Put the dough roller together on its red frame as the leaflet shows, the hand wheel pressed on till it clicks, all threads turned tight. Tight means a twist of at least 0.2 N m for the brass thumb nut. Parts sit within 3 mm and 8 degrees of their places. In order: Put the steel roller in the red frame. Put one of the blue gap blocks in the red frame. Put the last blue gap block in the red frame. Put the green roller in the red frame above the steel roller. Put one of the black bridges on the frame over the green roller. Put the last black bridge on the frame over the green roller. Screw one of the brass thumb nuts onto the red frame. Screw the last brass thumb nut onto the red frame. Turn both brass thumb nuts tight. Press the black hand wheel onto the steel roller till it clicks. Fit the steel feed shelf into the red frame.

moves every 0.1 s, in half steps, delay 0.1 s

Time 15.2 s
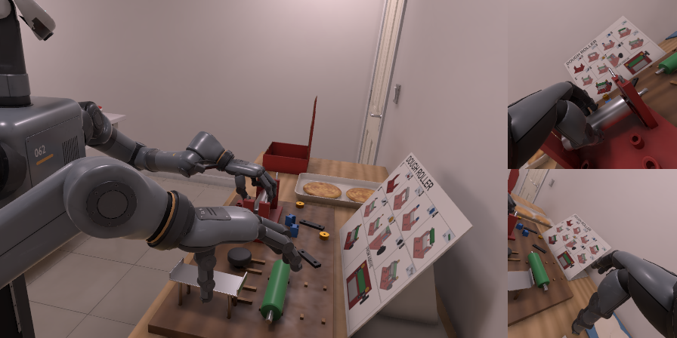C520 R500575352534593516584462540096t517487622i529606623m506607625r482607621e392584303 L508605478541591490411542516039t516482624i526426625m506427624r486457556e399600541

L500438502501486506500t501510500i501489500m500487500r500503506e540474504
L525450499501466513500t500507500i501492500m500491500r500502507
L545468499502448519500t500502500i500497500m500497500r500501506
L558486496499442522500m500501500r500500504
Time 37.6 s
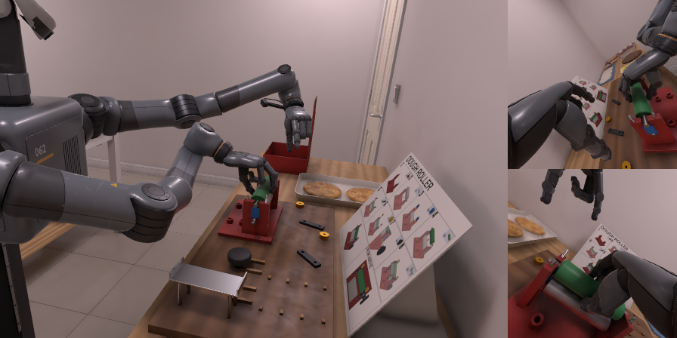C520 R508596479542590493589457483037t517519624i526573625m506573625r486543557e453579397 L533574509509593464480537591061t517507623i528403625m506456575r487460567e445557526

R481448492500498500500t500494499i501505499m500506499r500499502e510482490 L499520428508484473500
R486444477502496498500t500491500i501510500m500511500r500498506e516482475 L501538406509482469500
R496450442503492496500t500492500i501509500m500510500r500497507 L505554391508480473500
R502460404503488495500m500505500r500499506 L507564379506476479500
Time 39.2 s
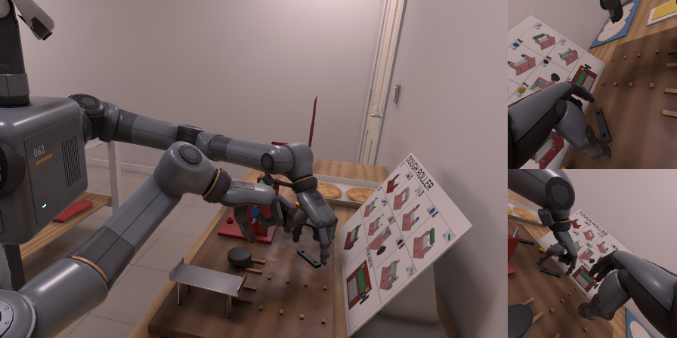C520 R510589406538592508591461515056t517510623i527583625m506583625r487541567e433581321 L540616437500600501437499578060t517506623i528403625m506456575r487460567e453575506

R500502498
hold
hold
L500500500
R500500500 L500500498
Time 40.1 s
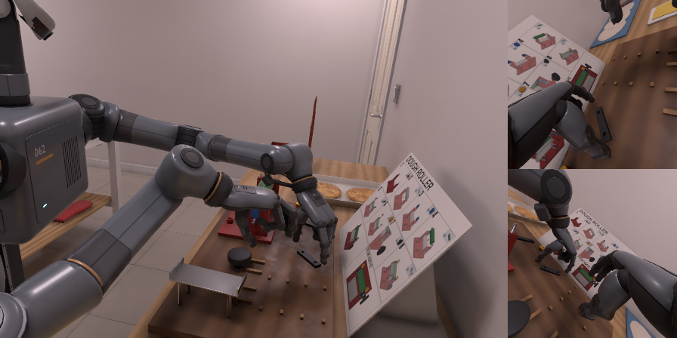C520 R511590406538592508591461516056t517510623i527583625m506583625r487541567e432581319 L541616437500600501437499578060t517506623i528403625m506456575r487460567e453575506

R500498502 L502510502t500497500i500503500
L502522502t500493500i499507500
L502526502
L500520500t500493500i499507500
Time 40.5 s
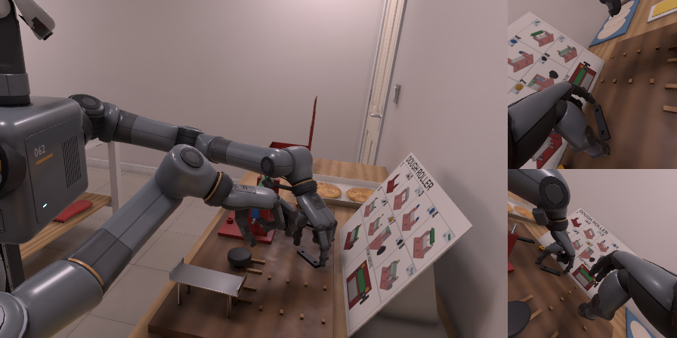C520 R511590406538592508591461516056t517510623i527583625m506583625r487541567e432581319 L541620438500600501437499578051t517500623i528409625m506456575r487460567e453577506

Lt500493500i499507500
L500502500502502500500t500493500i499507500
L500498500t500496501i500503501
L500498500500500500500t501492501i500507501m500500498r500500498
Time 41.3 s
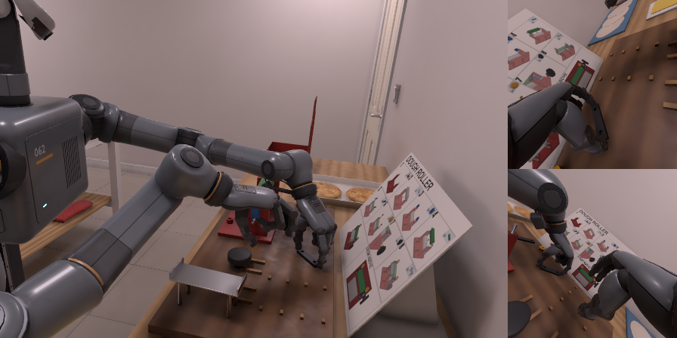C520 R511590406538592508591461516056t517510623i527583625m506583625r487541567e432581319 L541621438500600502438499578045t516496624i527413625m506456571r487459563e453577506

L498478500m500500497r500500497
L496452501500498500500
L488422508497492493500m500500497r500499497
L476398515496484489500
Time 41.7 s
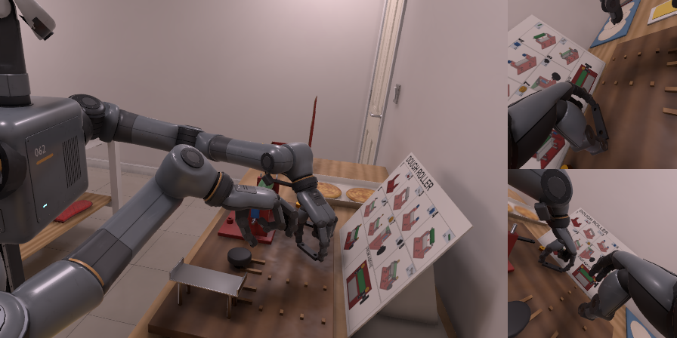C520 R511590406538592508591461516056t517510623i527583625m506583625r487541567e432581319 L540614438500600501437499577045t516496624i527413625m506456569r487459560e453575506

L458390524493476484500
L446390534492466480500m500500498r500499499
L434400541489458483500
L425406546488452489500e455478568
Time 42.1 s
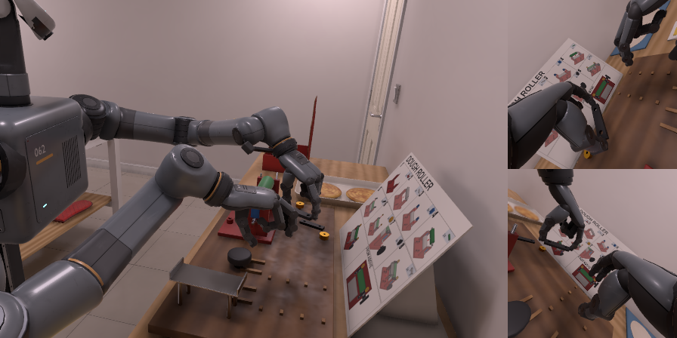C520 R511590406538592508591461516056t517510623i527583625m506583625r487541567e432581319 L530588445516599497420514558045t516496624i527413625m506456565r487458558e445571524

L418424548491446502500
L416444552495440513500
L425484548501444525500
L438520540504454529500
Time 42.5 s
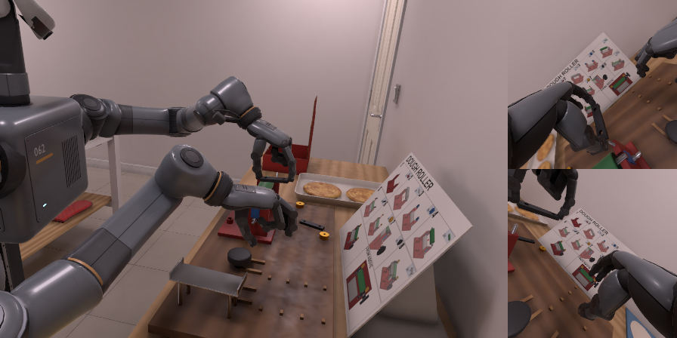C520 R511590406538592508591461516056t517510623i527583625m506583625r487541567e432581319 L512576455511599499403511521045t516496624i527413625m506456565r487458558e438566533

L462548527503470523500
L483556515503486513500
L495538505503496507500
hold
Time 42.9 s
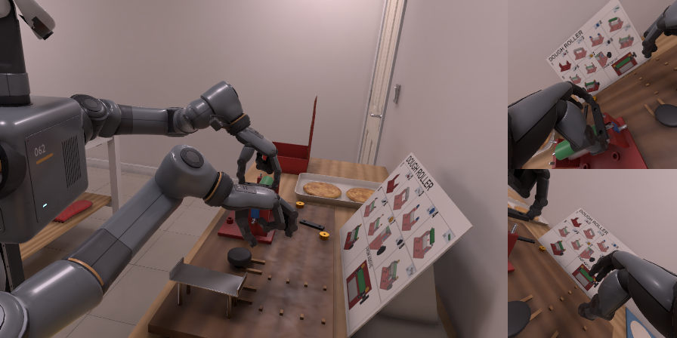C520 R511590406538592508591461516056t517510623i527583625m506583625r487541567e432581319 L507585459500600501400500507045t516496624i527413625m506456565r487458558e437567534

hold
hold
L500508500500498502500
L502514500500496502500
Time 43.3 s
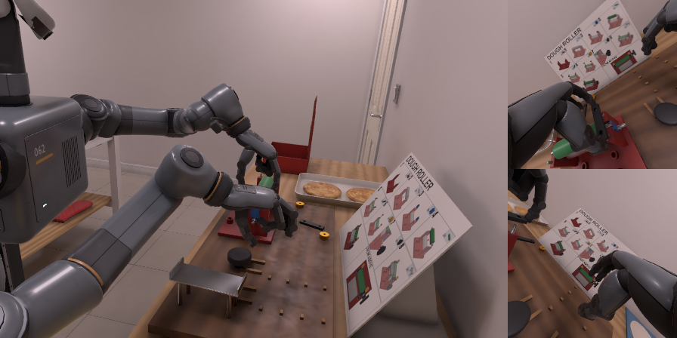C520 R511590406538592508591461516056t517510623i527583625m506583625r487541567e432581319 L506586459500600501400500507045t516496624i527413625m506456565r487458558e437568534

L502514500
L500514500
L500522500
L500528500
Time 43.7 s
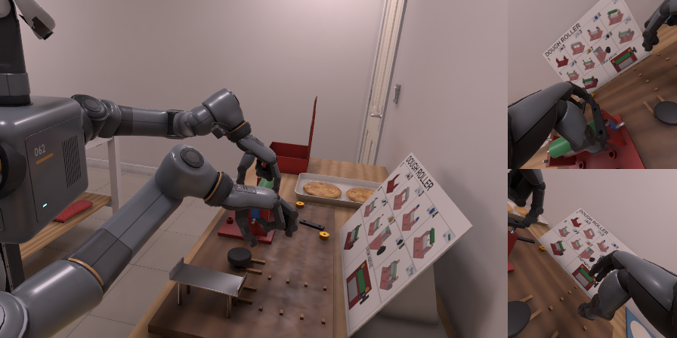C520 R511590406538592508591461516056t517510623i527583625m506583625r487541567e432581319 L507589459499600501400499505045t516496624i527413625m506456565r487458558e437569533

L500522500
L500512500
hold
L498502500
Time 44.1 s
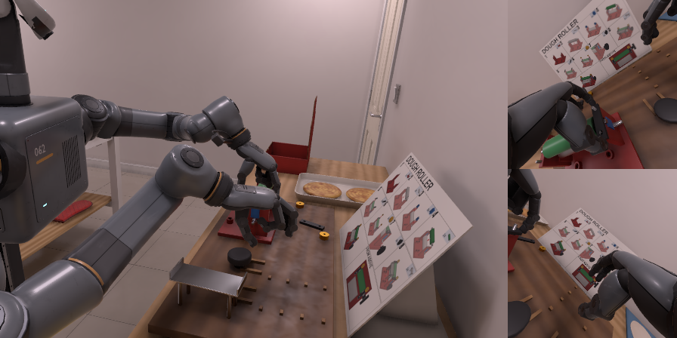C520 R511590406538592508591461516056t517510623i527583625m506583625r487541567e432581319 L507593459499600501400499505045t516496624i527413625m506456565r487458558e436571534

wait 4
L500502500t501496500i500503500
Lt501500500i500501500
L500502500t500501500i500499500
L500498500t500502500i500499500
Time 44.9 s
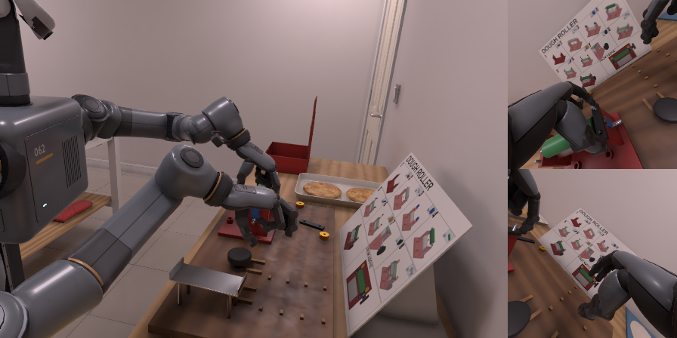C520 R511590406538592508591461516056t517510623i527583625m506583625r487541567e432581319 L507594459499600501400499505047t517497624i527412625m506456565r487458558e436571534

L502478500i500498500
L507454504501502496500t500503500i500497500
L527446516500508482500t500508500i501491500m500500504r500501503e494480511
L551454531498514469500t500506500m500500506r500501505e476486526
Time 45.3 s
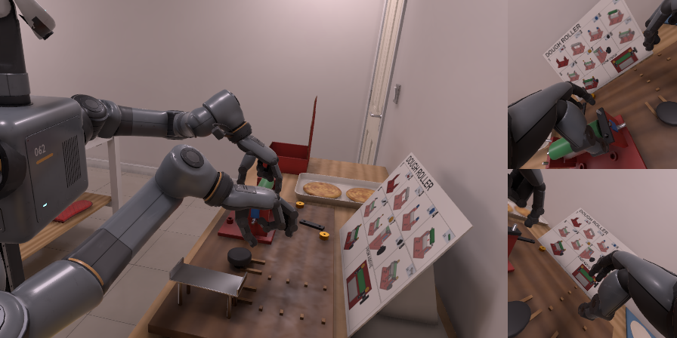C520 R511590406538592508591461516056t517510623i527583625m506583625r487541567e432581319 L508587459502600501400502506051t517500624i528409625m506456565r487458558e437570534

L575482544499518467500t500504500m500501507r500501505e470500526
L589510551500522471500m500500505r500501505
L595534553501524484500m500500504r500501504
L594550550504524499500
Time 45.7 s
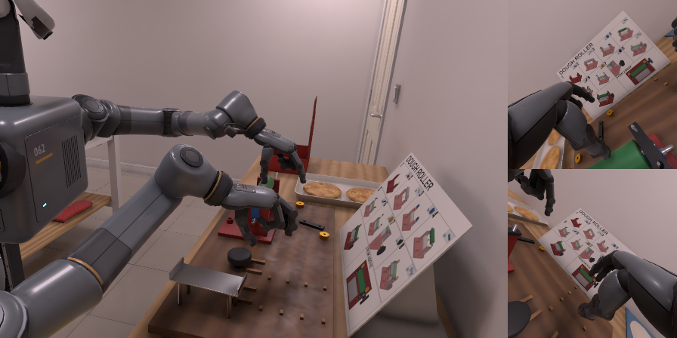C520 R511590406538592508591461516056t517510623i527583625m506583625r487541567e432581319 L528586471523597499405522523060t516506624i528402625m506456574r487460565e431570538

L589564545505520515500
L582576540505518524500r500500501
L567588530505516526500
L550594523503512523500
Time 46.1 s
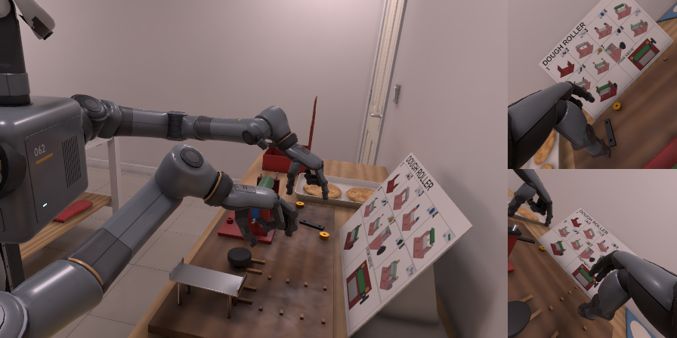C520 R511590406538592508591461516056t517510623i527583625m506583625r487541567e432581319 L543600479510599500407509536060t516506624i528402625m506456575r487460567e437570533

L530582512503506517500
L513562505502502509500
L502532500
hold
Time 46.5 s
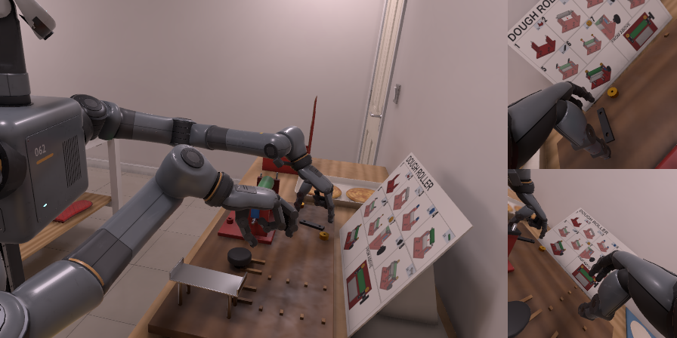C520 R511590406538592508591461516056t517510623i527583625m506583625r487541567e432581319 L548616482499600502408498540060t516506624i528402625m506456575r487460567e444573524

L500500500
hold
L500502500t501497500i500504500
L498512500498502500500t500495500i499506500
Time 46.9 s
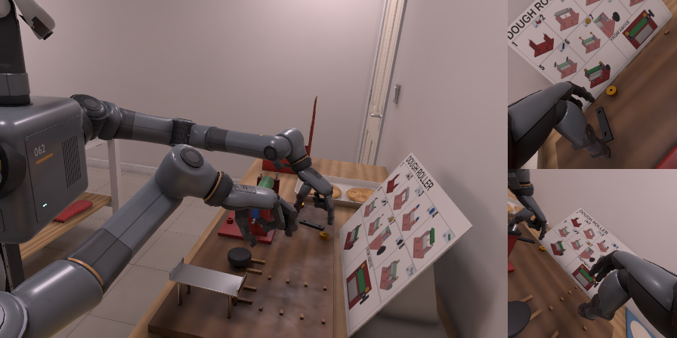C520 R511590406538592508591461516056t517510623i527583625m506583625r487541567e432581319 L548616482499600502408499540059t517505624i528403625m506456575r487460567e444574524

L498522500i499506500
L498524500t500496500i500506500
L500520500t500496500i499506500
Lt500496500i499506500
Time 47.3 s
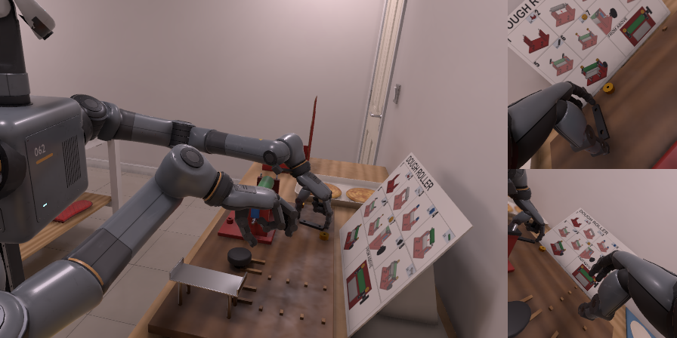C520 R511590406538592508591461516056t517510623i527583625m506583625r487541567e432581319 L548620482499600501409499541050t517500624i527410625m506456575r487460567e443576524

Lt500496500i500501500
Lt500498500i500503500
Lt500494500i499507500m500500498r500500498
Li499508500m500500497r500500497
Lt500493500i499508500m500500497r500500497
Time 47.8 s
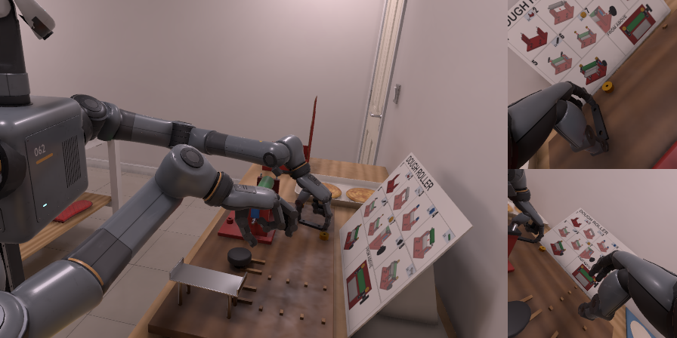C520 R511590406538592508591461516056t517510623i527583625m506583625r487541567e432581319 L548621482499600501409499541046t516497623i527413625m506456574r487460566e443576524

L500498500t501493501m500500497r500500497
L500494500m500500497r500500497
L498474500m500500497r500500497
L496450501500500498500
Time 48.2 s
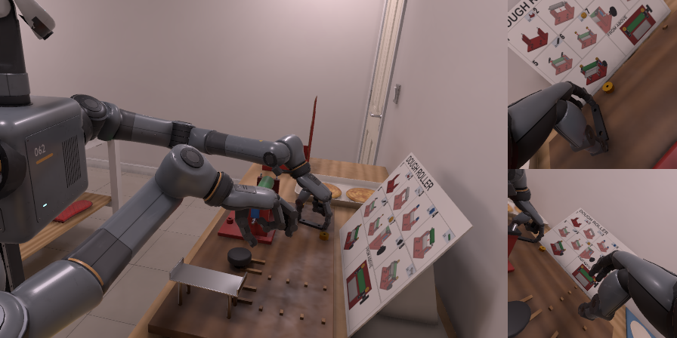C520 R511590406538592508591461516056t517510623i527583625m506583625r487541567e432581319 L548619482499600501409499541046t516497624i527414625m506456569r487460561e443576524

L484418509500496492500m500500497r500499498e485468532
L468396518501492486500
L449386530500486480500
L433392537498482479500m500499498r500499498
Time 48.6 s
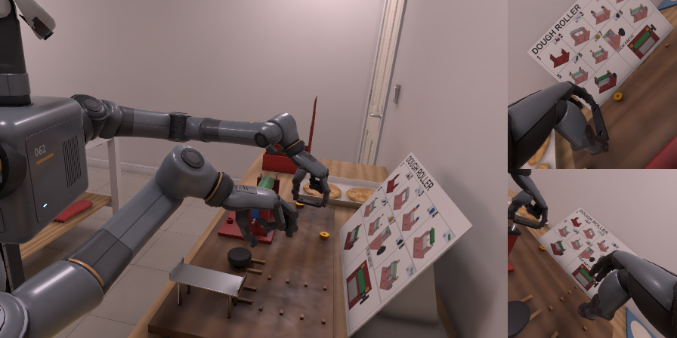C520 R511590406538592508591461516056t517510623i527583625m506583625r487541567e432581319 L544601484508600502407506537046t516497624i527414625m506456566r487459559e440570530

L421404547497478485500
L413422553495474495500
L410450557495472513500
L415478556496474528500e444450533
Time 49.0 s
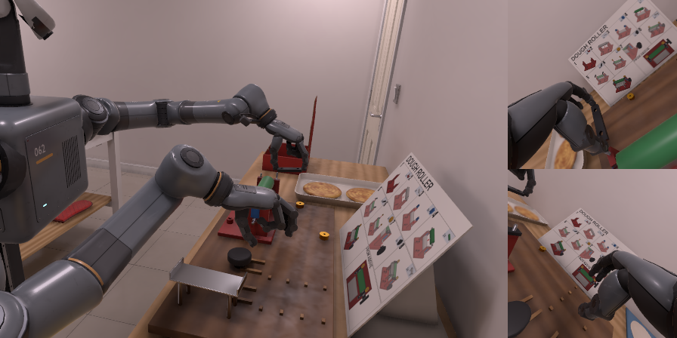C520 R511590406538592508591461516056t517510623i527583625m506583625r487541567e432581319 L524581496514599502402514517046t516497624i527414625m506455565r487458558e420560547

L441514539497482526500e461466518
L467536522498490520500
L488532508
hold
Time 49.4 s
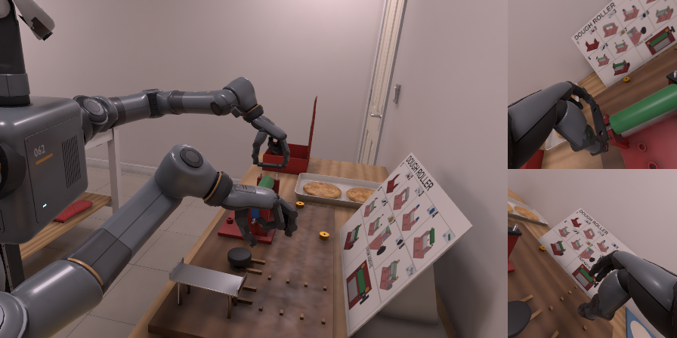C520 R511590406538592508591461516056t517510623i527583625m506583625r487541567e432581319 L515585502500600500400500507046t516497624i527414625m506455565r487458558e414556549

L498502502
hold
hold
R511496517503496496500t500503500i500498500m500497500 L502504498502498502500
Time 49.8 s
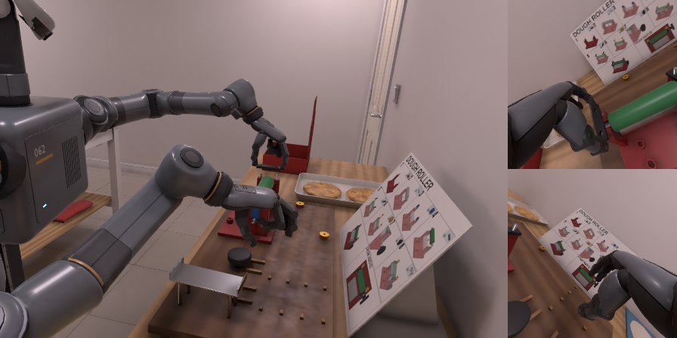C520 R511590406538592508591461516056t517510623i527583625m506583625r487541567e432581319 L515586502500600500400500508046t516497624i527414625m506455565r487458558e414556550

R526496534504494493500t500505500i500496500m500495500 L504508499
R543506558504490491500t500505500i500496500m500495500 L504512499
R557518577504486489500t500504500i500495500m500496500 L502516502
R564528587504482493500t500501500i500499500m500499500 L500522502
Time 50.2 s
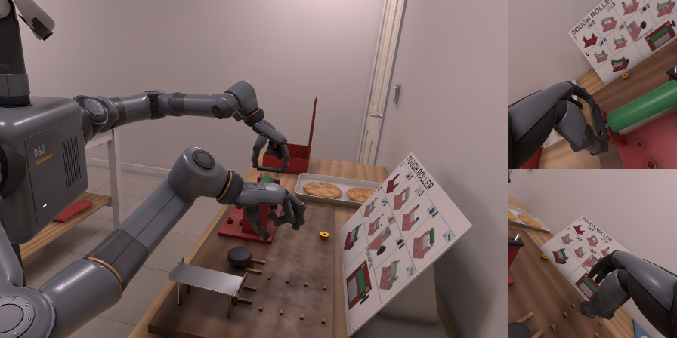C520 R519591418543589513587455521046t517515624i526579625m506578625r487541567e438585327 L515588502499600501400499507046t516497624i527414625m506455565r487458558e415557549

R565534591500482498500t500506499i500497499m500497499r500500498e549508569 L500526502
R567538592497482505500t500499500i500499500m500499500r500499500e555492579 L500522500
R569540590491484512500t500503500i500497500m500497500r500500499 L500514500t502493500
R569540592487484522500t500499500i500499500m500501500r500500501 L498506500
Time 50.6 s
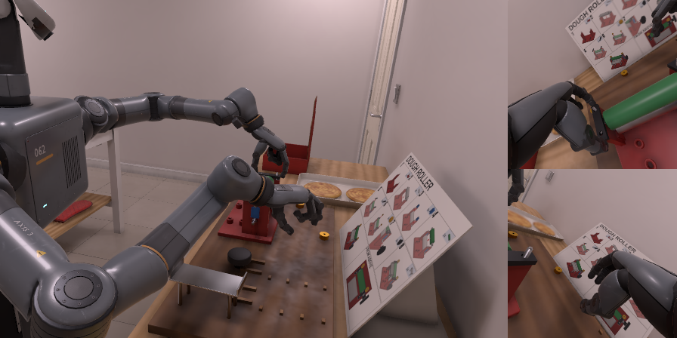C520 R534599437537591516585460533042t517517623i526576625m506575625r487540566e450584344 L515592502499600501400499507046t517497624i527414625m506455565r487458558e414559549

R567540590486484528500m500501500
R561536580486486530500t500499500m500501500
R553534568486488530500
R545532558486490528500e518436628
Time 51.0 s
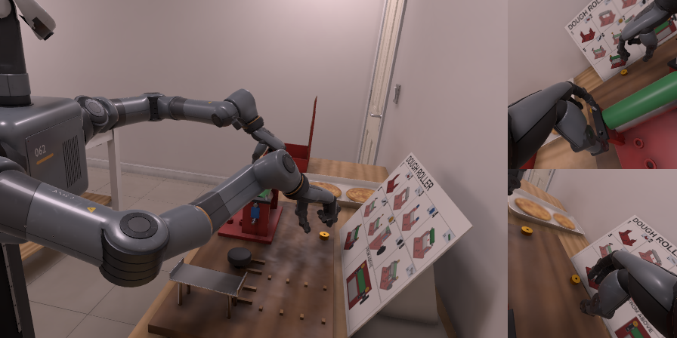C520 R545607453518598508587480545042t517517623i526576624m506576624r487540567e458577363 L515593502499600501400499507046t517497624i527414625m506455565r487458558e414559549

R534526544489492522500
R526520532492494517500
R514516519496496511500
R506506509
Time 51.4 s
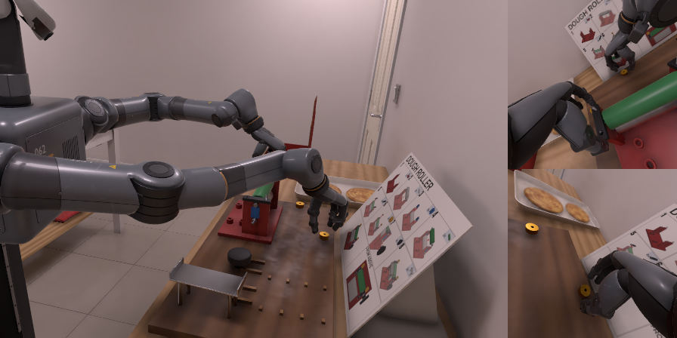C520 R552613462501600501586498551042t517517623i526576624m506576624r487540567e459566391 L515593502499600501400499507046t517497624i527414625m506455565r487458558e414559549

R502500500
hold
hold
R500512500t500505500i500496500m500495500 L500502500t500497500i500504500
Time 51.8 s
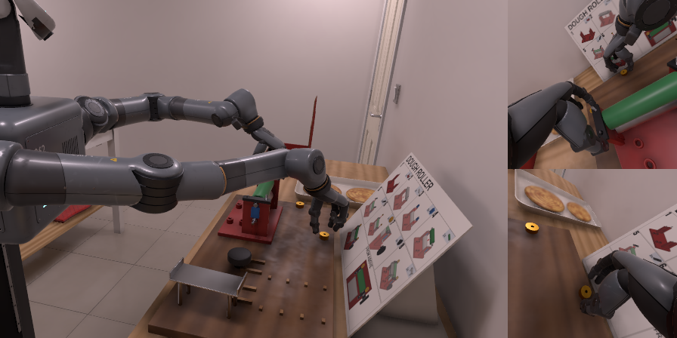C520 R552614462501600501586499551042t517517623i526576624m506576624r487540567e457564397 L515593502499600501400499507046t517497624i527414625m506455565r487458558e414559549

R500524500500500498500 Lt500499500i500499500
R498526500i500495500m500495500 Lt500501500
R500520498t500503500i500496500m500495500 L500496500t500502500i500499500
R500510498t500503500i500496500m500495500 L506476501499500496500t500502500i500498500
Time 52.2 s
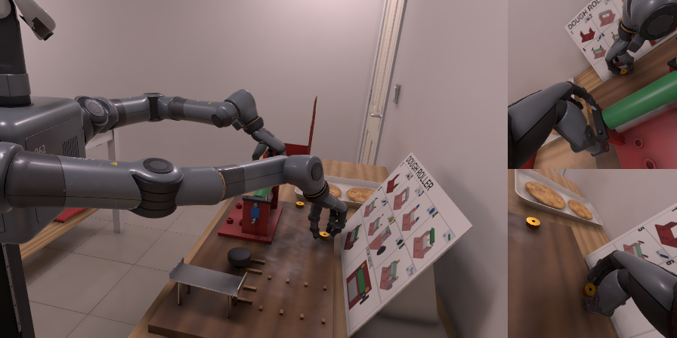C520 R552618462502600501586498551032t517522623i526571624m506571624r487540567e457567397 L515593502499600501400499507048t517498623i527412625m506455565r487458558e414559549

Rt500503500i500496500m500495500 L515458507499502487500t500503500i500497500
Rt500504500i500496500m500495500 L542470523496506469500t500507500i501491500m500501504r500501503
Ri500496500m500495500 L568494535496510452500t500505500m500501507r500501505
Rt500504500i500496500m500495500 L570516537496512452500t500502500m500501507r500502506
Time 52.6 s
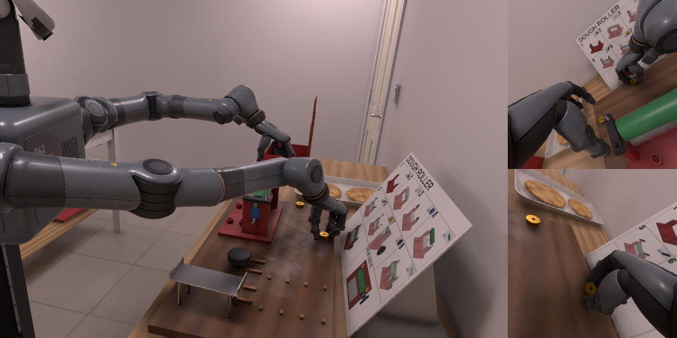C520 R552619461502600501586498551022t517526623i525565625m506564625r487540567e457567397 L525587506520598499403520511058t517505623i528404625m506456569r487459560e412560550

Rt500504500i500495500m500495500 L557528530496510462500i500499500m500500505r500501505
Rt500499500i500498500m500501500 L531520517496504479500m500500503r500500504
R498496498t500504499m500498499 L510508502m500500502
R496480497502498500500t501508498i500498499m500497498r500500497
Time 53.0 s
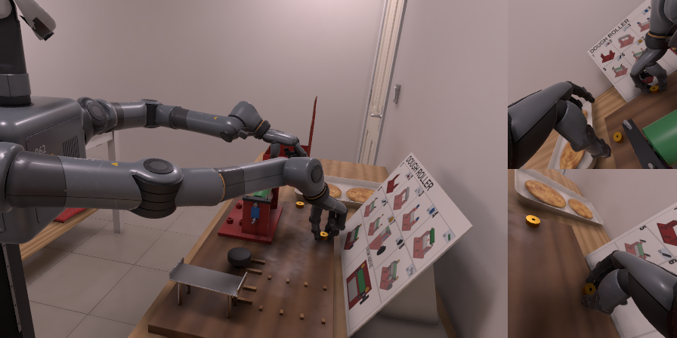C520 R552619462502600501586498551020t517526624i525563625m506562625r487540567e457567397 L533591510536593496408536515058t517504624i528403625m506456574r487460566e410565551

R492462498503494496500t501510498i500497499m500495498e516492454
R478452497504482491500t501507499m500496499r500500497
R461450492505470487500t500507499i500496499r500500497e515520397
R451444488508462483500t500508498m500495498r500500497
